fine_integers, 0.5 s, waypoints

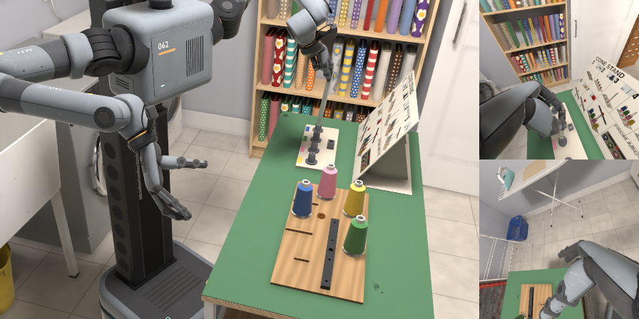R 456 -288 293, 64 63 -45, 26 -72 -64, 96, tips 17 -13 122, 29 106 123, 6 107 125, -18 107 121. L 351 436 311, 45 12 -89, 47 -88 11, 0, tips 16 -36 123, 25 -58 124, 6 -45 63, -14 -43 56. Base. Camera 1055 -881 916, -53 66 -54, 76 65 4
45575,-28767,29254,-21862,251,-9442,9600,1685,-1271,12193,2906,10599,12348,560,10703,12460,-1797,10682,12107,35139,43560,31097,-29459,-7800,-7474,0,1555,-3570,12333,2453,-5847,12448,560,-4490,6305,-1357,-4286,5602,0,0,0

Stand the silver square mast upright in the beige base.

45674,-28738,29217,-21875,259,-9428,9600,1682,-1267,12195,2905,10593,12351,560,10697,12462,-1797,10676,12109,35878,50205,25153,-27703,-11152,-7290,0,2189,-5376,11646,2254,-4052,11650,560,-4492,6297,-1341,-4244,5636,0,2,0
